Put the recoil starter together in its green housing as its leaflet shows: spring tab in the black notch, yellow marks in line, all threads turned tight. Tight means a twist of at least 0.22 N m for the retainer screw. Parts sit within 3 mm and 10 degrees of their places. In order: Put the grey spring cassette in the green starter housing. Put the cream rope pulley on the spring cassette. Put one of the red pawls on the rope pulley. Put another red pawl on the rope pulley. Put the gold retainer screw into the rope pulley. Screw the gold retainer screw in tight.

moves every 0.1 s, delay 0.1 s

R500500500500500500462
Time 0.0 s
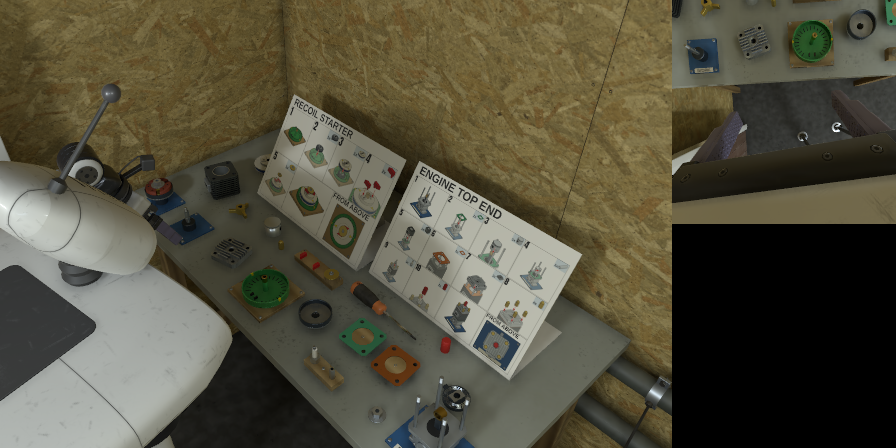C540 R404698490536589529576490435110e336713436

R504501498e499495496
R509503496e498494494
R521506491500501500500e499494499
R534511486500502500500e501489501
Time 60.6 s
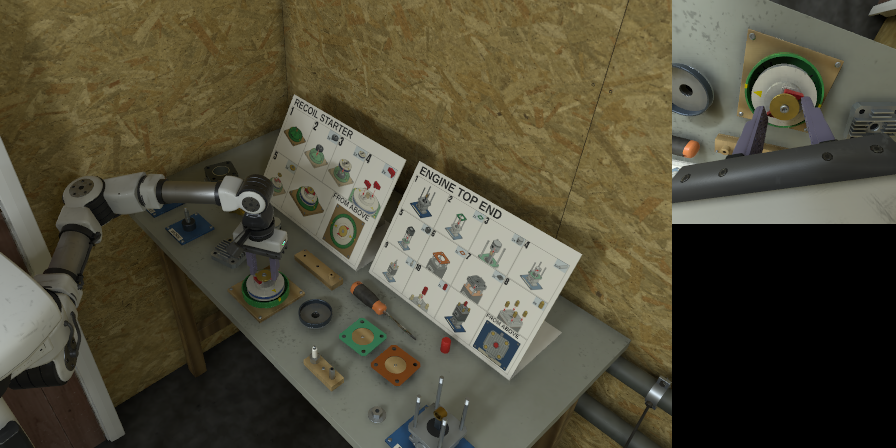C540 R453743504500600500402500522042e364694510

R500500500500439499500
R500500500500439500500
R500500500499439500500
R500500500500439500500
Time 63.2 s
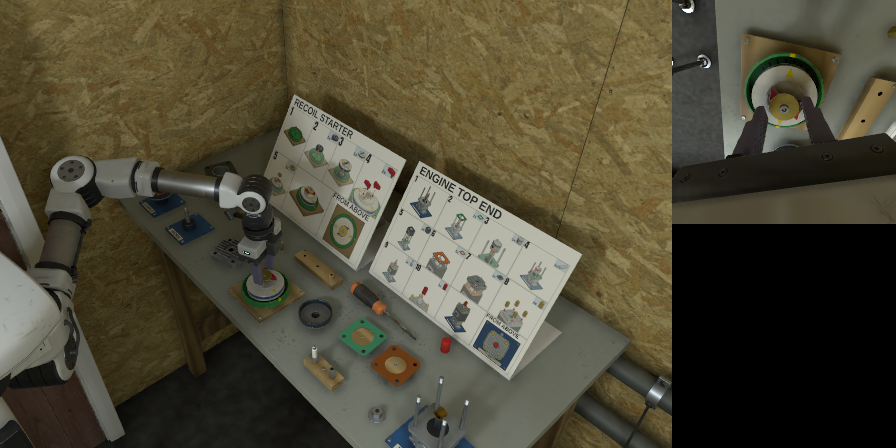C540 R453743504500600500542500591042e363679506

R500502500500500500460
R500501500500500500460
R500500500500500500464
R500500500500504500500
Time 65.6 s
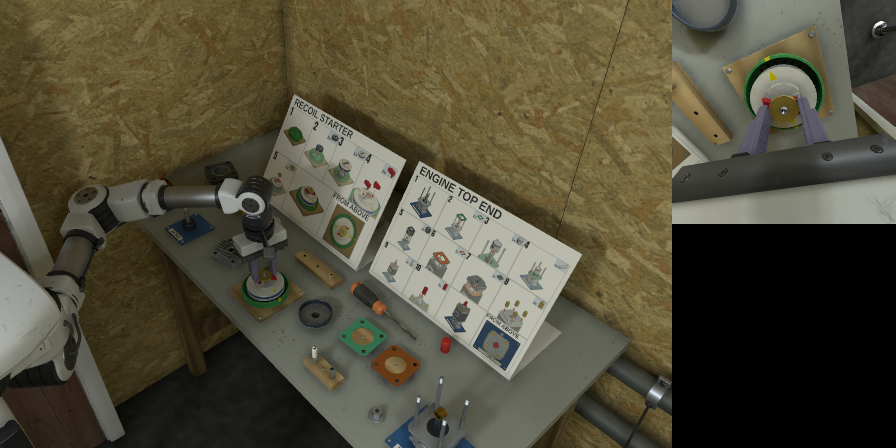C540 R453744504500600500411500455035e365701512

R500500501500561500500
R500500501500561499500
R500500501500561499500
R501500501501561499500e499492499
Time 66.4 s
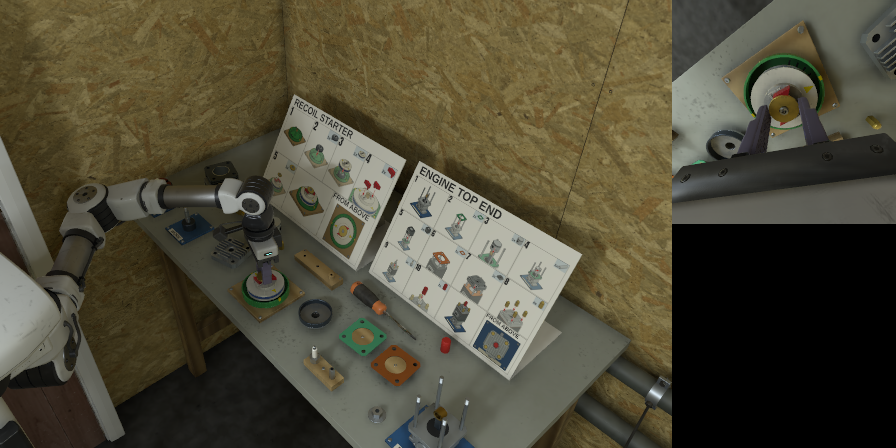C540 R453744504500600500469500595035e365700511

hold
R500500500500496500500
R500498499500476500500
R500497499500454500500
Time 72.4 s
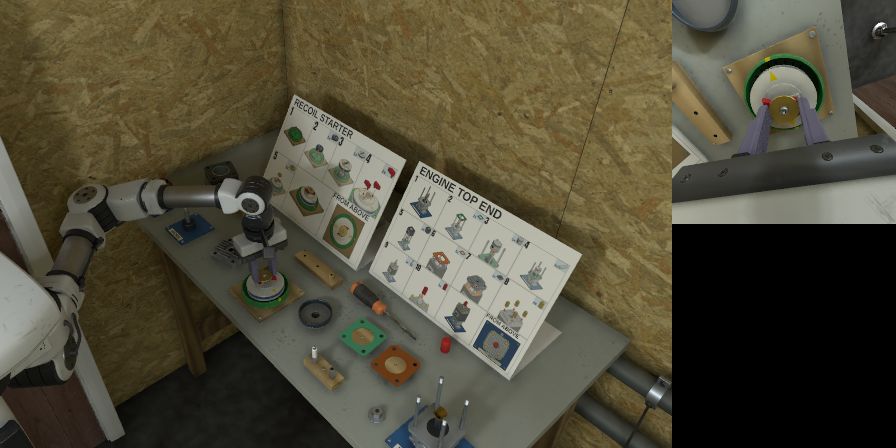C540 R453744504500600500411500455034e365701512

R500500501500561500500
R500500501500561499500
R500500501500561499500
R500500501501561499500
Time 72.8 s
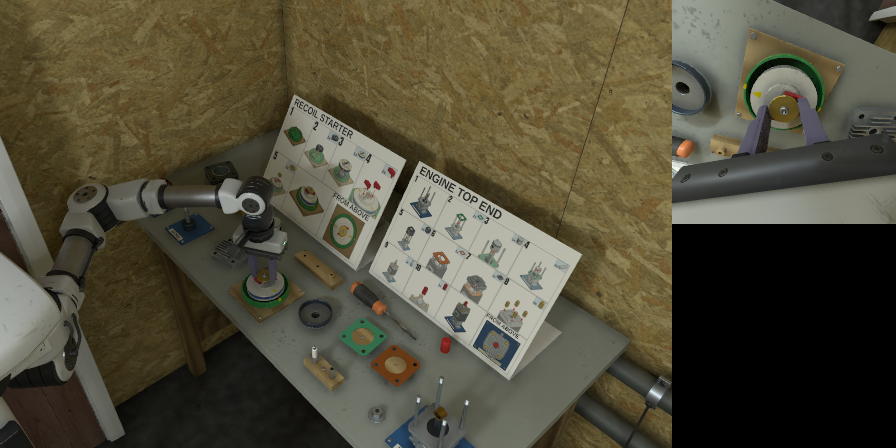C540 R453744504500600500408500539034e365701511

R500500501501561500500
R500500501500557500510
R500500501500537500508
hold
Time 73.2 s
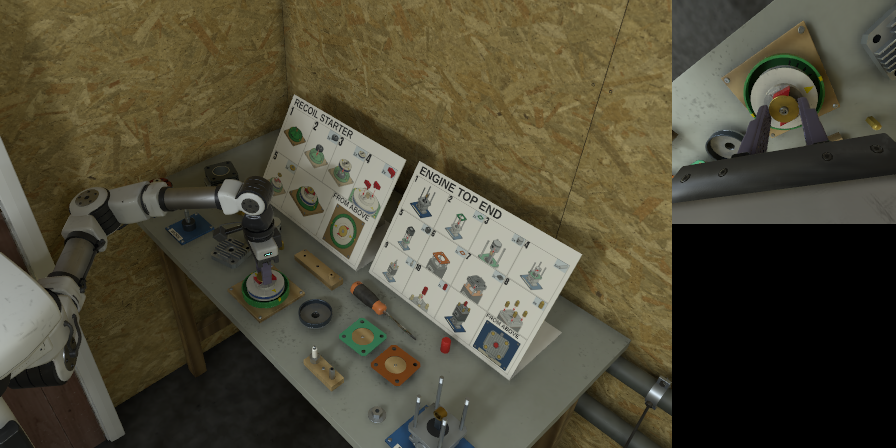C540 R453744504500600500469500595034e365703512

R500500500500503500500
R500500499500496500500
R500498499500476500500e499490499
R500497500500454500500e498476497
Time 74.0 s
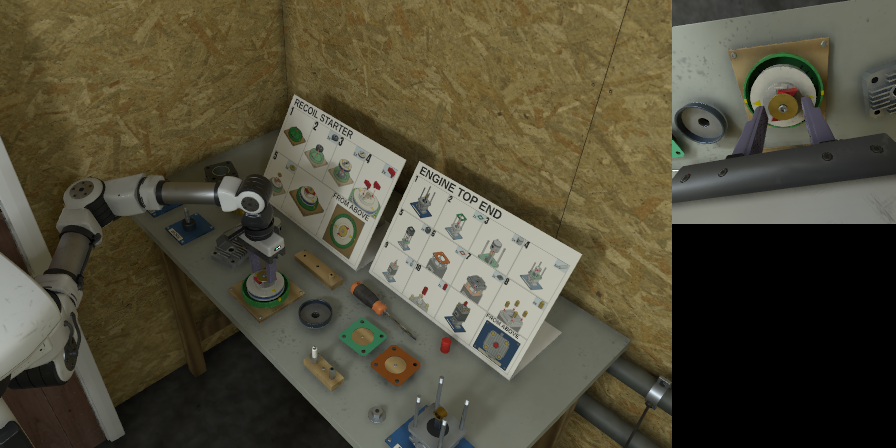C540 R453743505500600500419500559042e364696511

R500500500500439500500
R500500500499439500500
R500500500499439500500
R500500500500439500500e499494499
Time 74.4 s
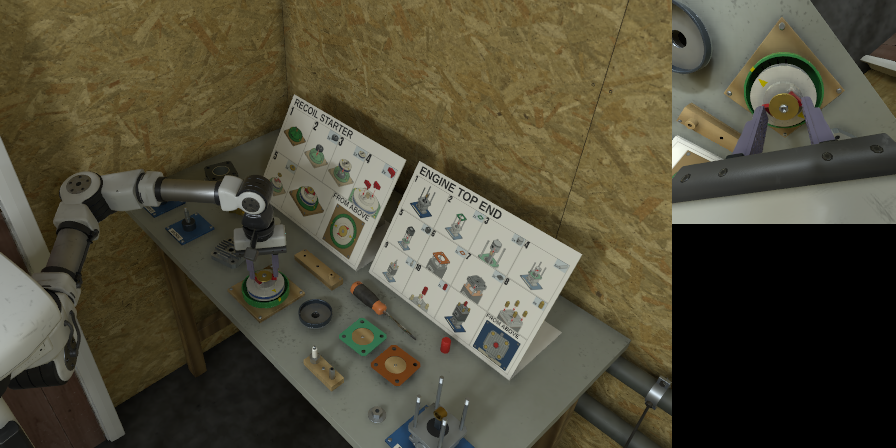C540 R453743505500600500403500475042e363691510

R500500500500439500500
R500500500500439500500
R500500500500439500500
R500500499500439500500
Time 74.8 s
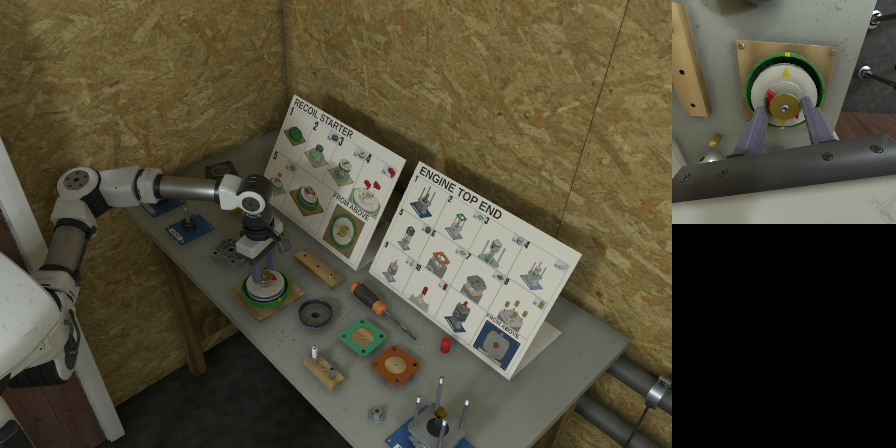C540 R453743505500600500457500410042e363687509

R500500500500439500500
R500500500500439500500e500489496
R500500500500439500500e500494498
R500500500500439500500e500504501
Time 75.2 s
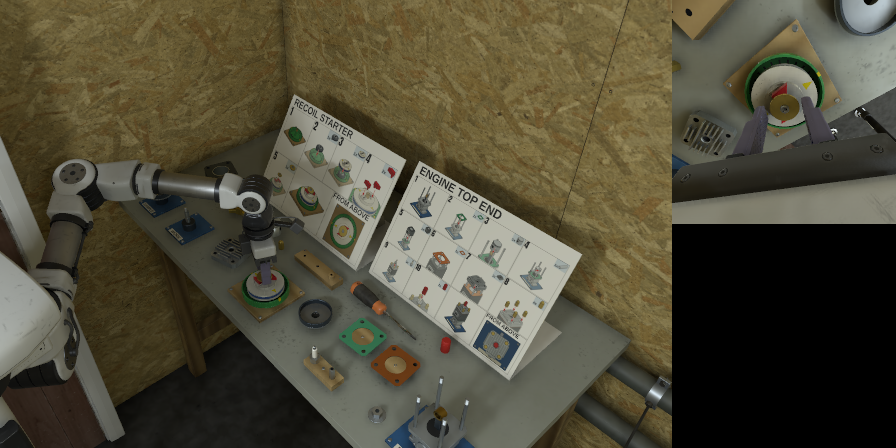C540 R453743505500600500541500409042e363681507

R500500500500439500500e500503501
R500500500500439500500e500500500
R500499500500439500500e500502501
R500500500500439500500
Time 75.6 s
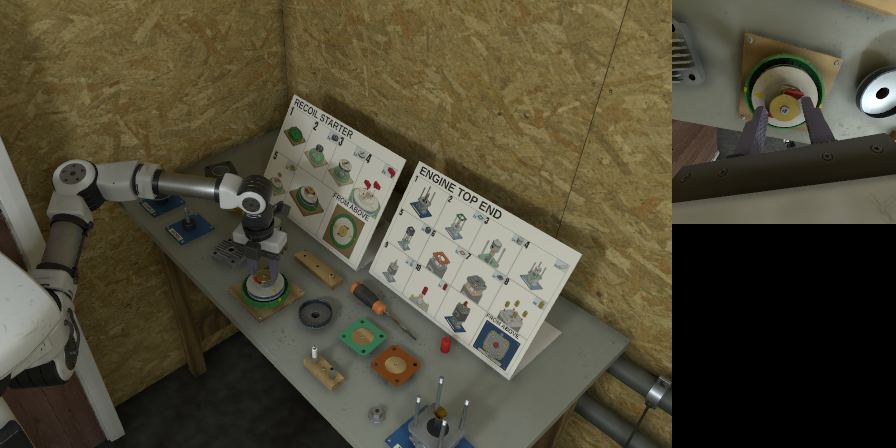C540 R453743505500600500596500473042e363682507

R500501500499439500500e500501500
R500500500500439500500e500501500
R500500500500439500500
R500500500500443501500
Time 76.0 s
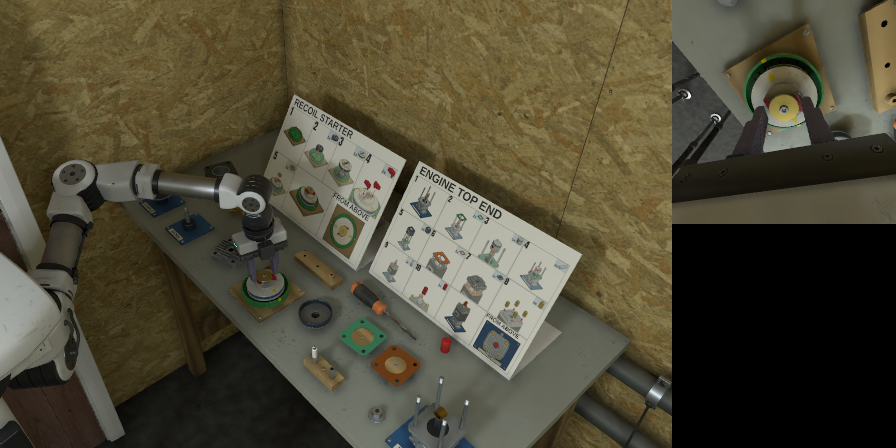C540 R453743505500600500583500556042e363682507

R500500500500463500500
R500500500500485500500
hold
hold
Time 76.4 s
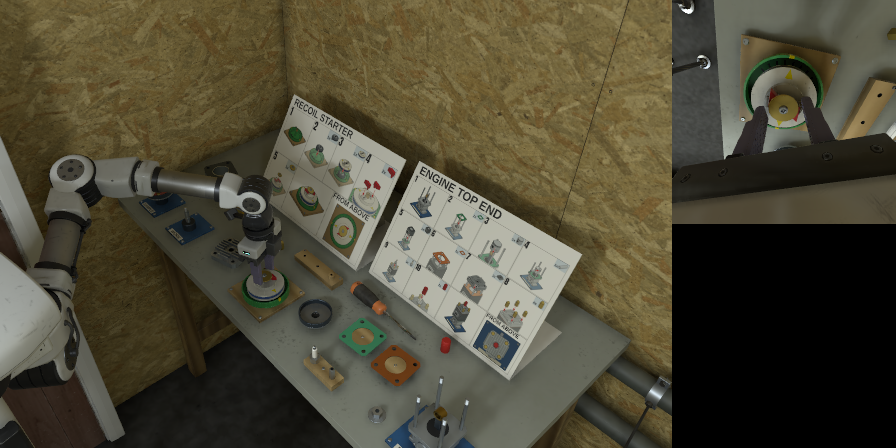C540 R453743505500600500541500591042e363678506

R500501499
R500502499500501500460
R500502500500500500460
R501501500500500500460
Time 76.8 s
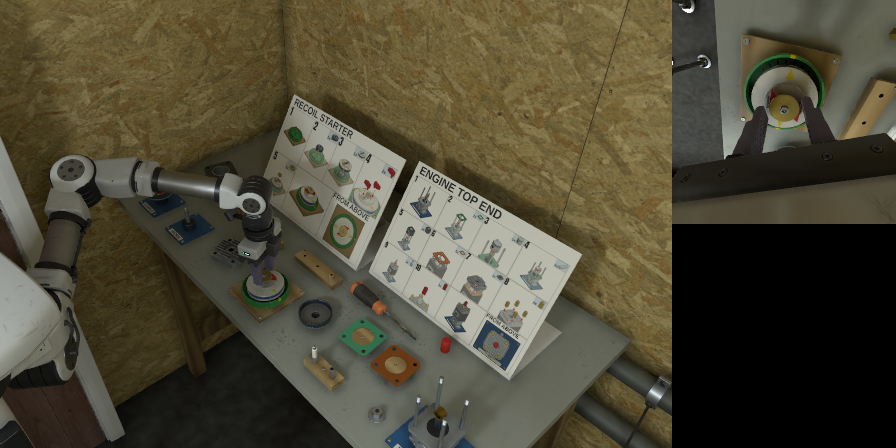C540 R453744504500600500541500591042e363678506

R500500500500500500464
R500500500500504500500
R500500500500524500500
R500500500500547500500e499516506
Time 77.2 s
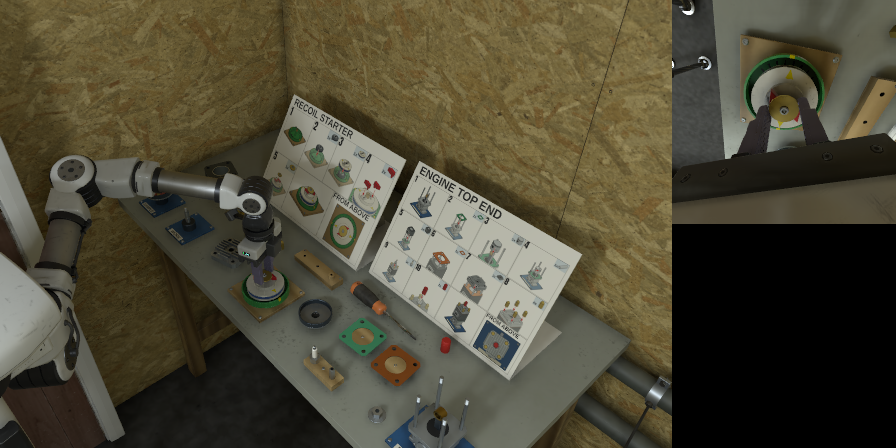C540 R453744504500600500546500589035e363678506

R501500500500559500500
R500500500500561500500
R500500500500561499500
R500500500500561500500
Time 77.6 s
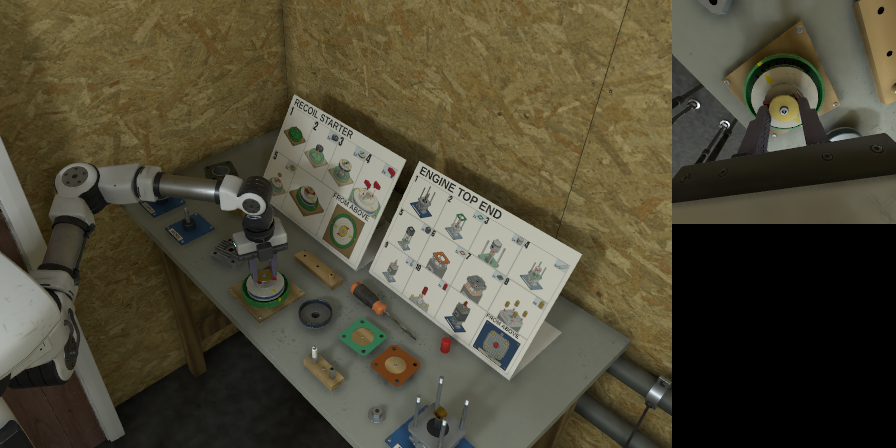C540 R453744504500600500596500527035e363684508

R500500500500561500500
R500500500500561500500
R500500500500561500500e500517504
R500500500500561500500
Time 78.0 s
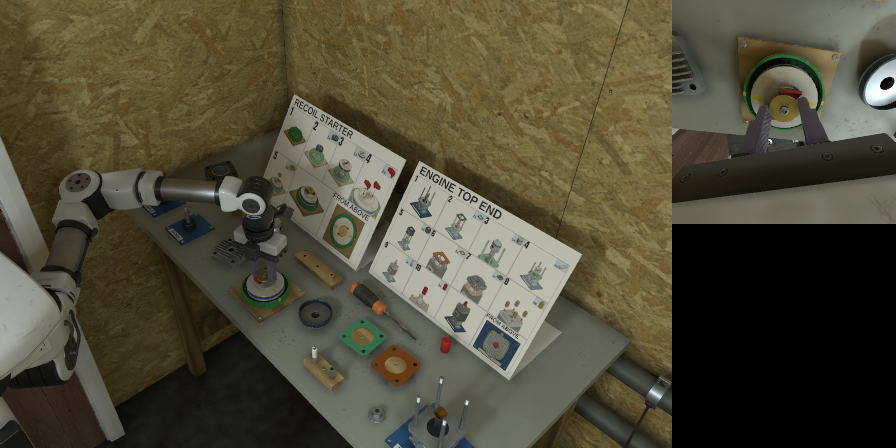C540 R453744504500600500583501444034e363690510

R500500500500561500500
R500500500500557500510
R500500500500537500507
R500500500500515500500
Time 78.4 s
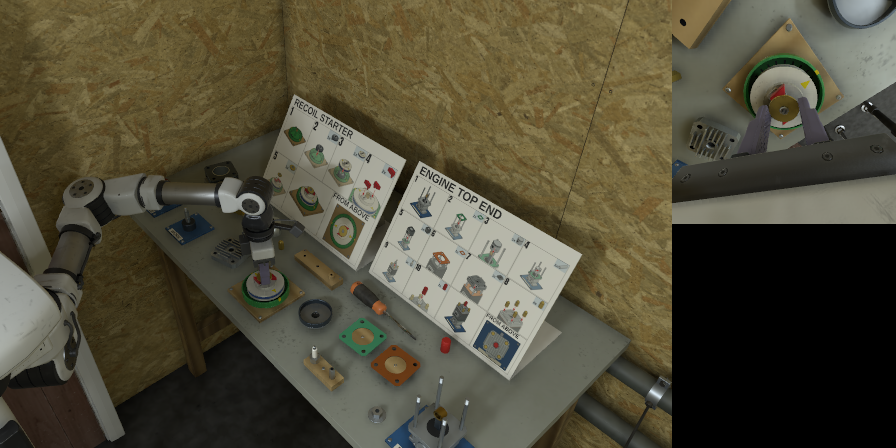C540 R453744504500600500516500401035e364695511

hold
R500500500500497500500
R500499500500481500500
R500497500500463500500
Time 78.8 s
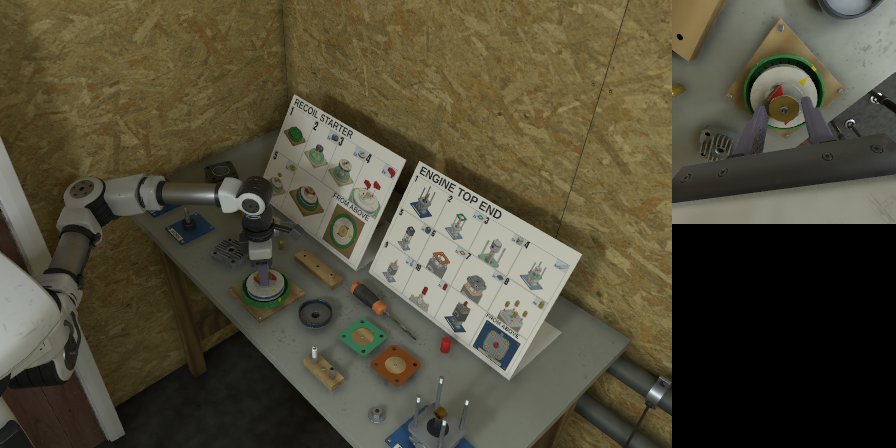C540 R453744504500600500514500401042e364696511

R500497500500454500500
R500499500499455500500
R500505500499471500500
R500509500500488500460
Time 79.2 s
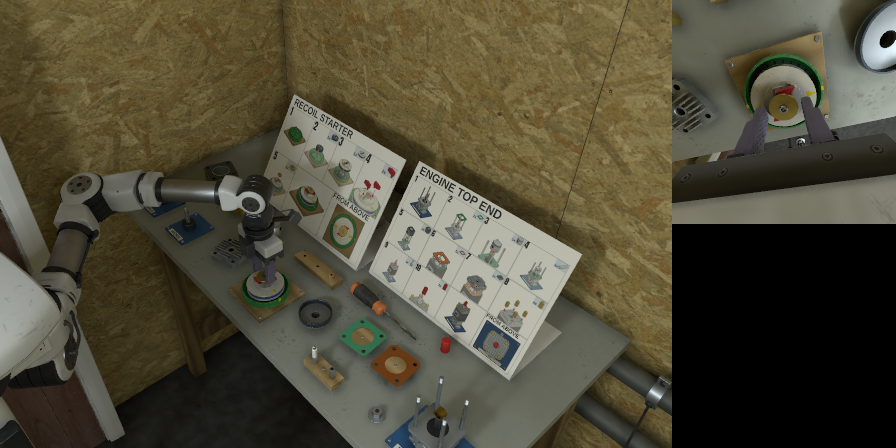C540 R453743504500600500568500427042e364692510

R500507500500498500460
R500502500500501500460
R500500500500501500460
hold
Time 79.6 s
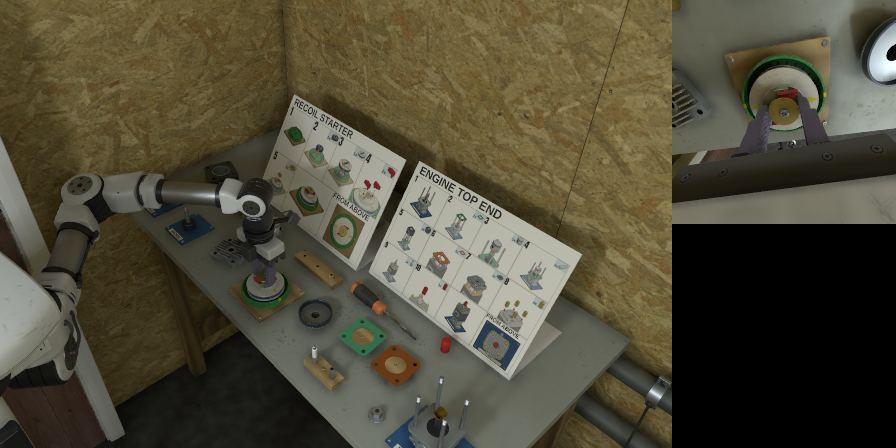C540 R453746504500600500571500430035e363693510

hold
R500500500500502500500
R500500500500513500500
R500500500500525500500
R500500500500531500500
R500500500500531500500
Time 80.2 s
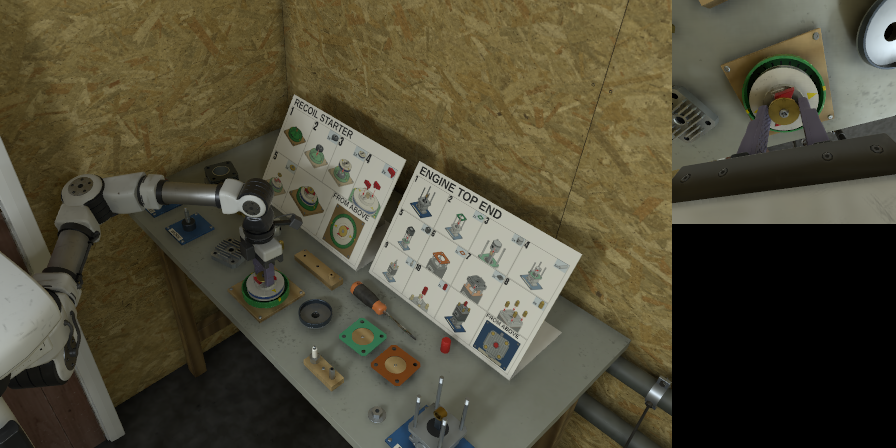C540 R453746504500600500554500416035e364693510

R500500500500531500500
R500500500500530500500e501507501
R500500500500520500500
R500500500500509500500
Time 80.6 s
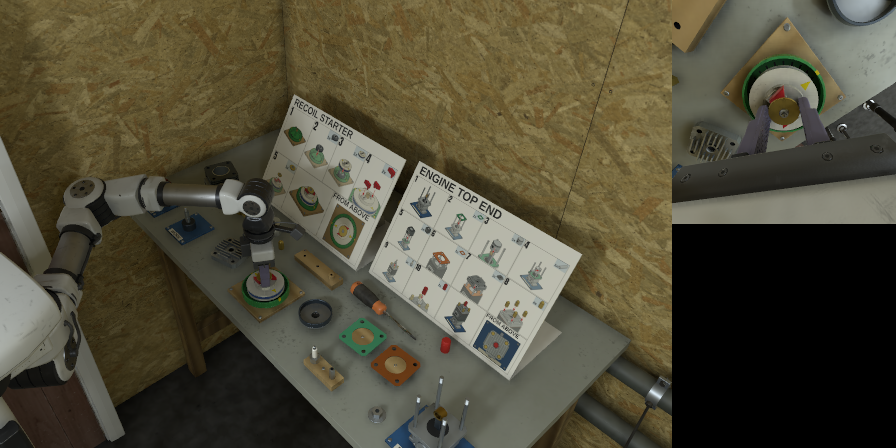C540 R453746504500600500516500401035e364695511

hold
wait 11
R500500500500500500515
hold
hold
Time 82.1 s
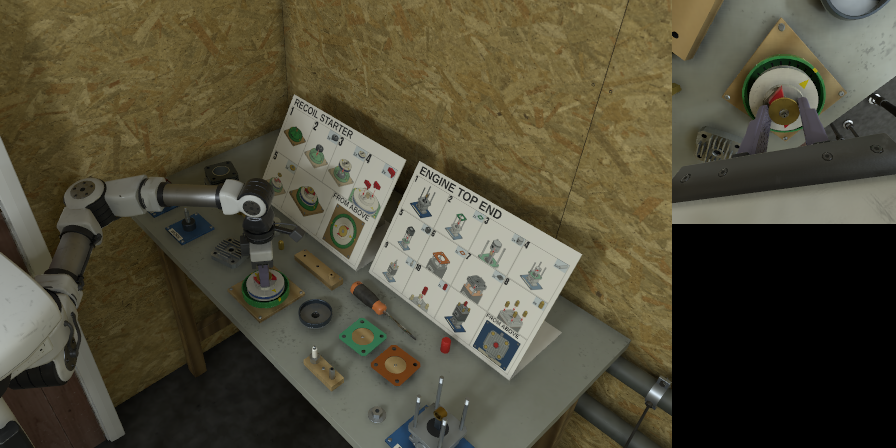C540 R453746504500600500513500401035e364696511

hold
hold
R500495500
R500488500501500499500
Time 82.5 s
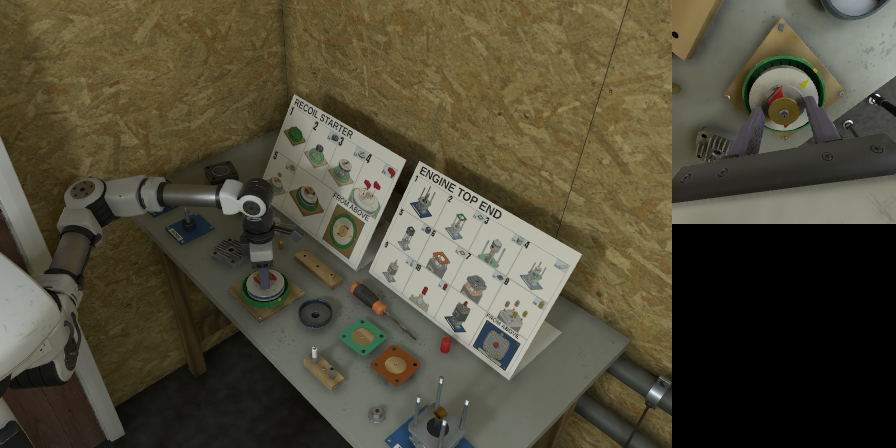C540 R453746504500600500513500401050e364696511

R497479497505500494500
R492472494511500487500
R487470489518500478500e452491494
R484472485524500472500e441496491
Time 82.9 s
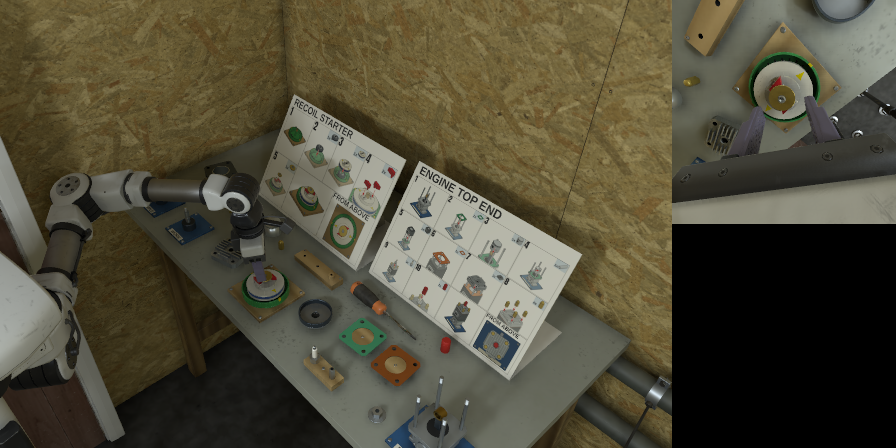C540 R451736503512599511514509401050e358692510

R482475483525500472500e444499488
R482477483522500476500e452502488
R486481486515500484500e467501491
R490486490509500491500
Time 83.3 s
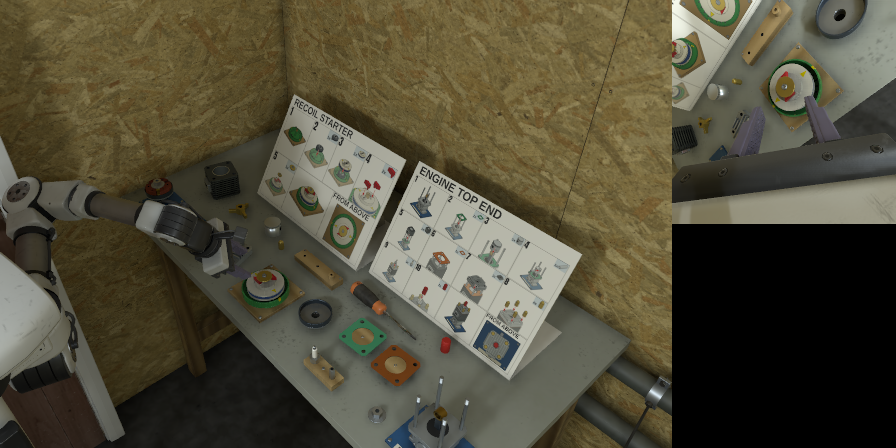C540 R444726496545579542522536409050e336691505

R495492495
hold
hold
hold
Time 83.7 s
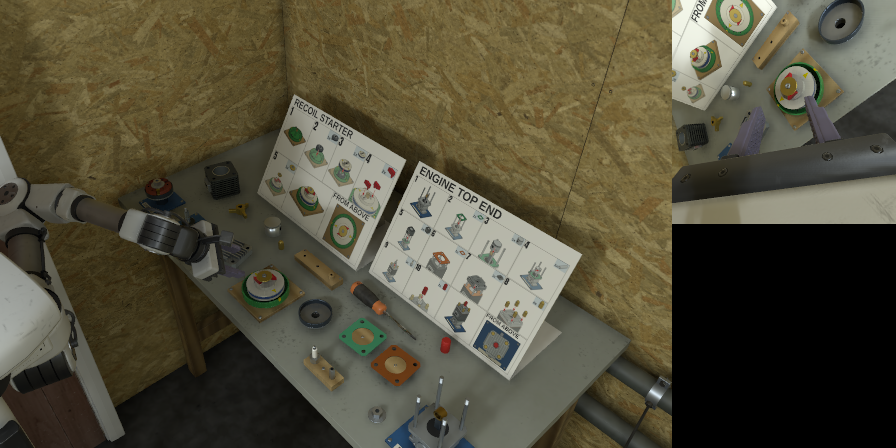C540 R442723494549574546524539411050e332691504

hold
hold
hold
hold
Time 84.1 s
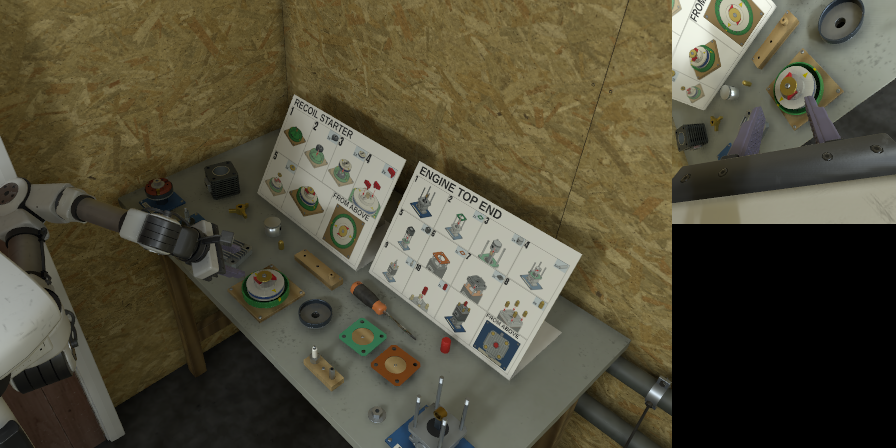C540 R442723494549575546524539411050e332691504

hold
hold
hold
hold
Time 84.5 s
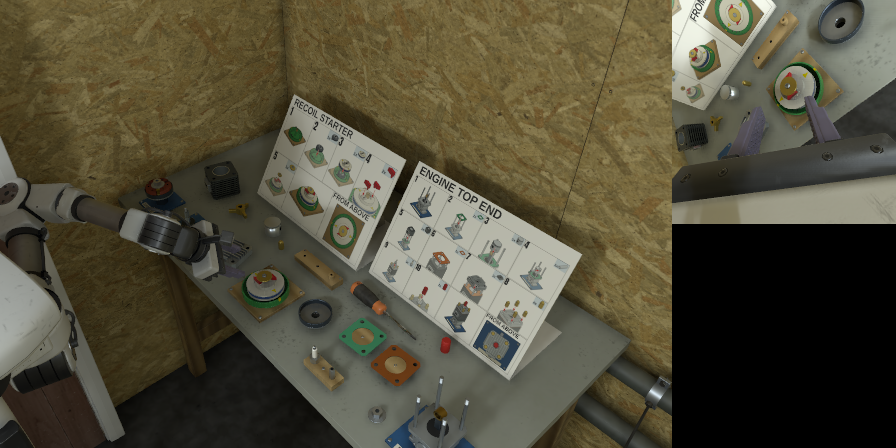C540 R442723494549575546524539411050e332691504

done
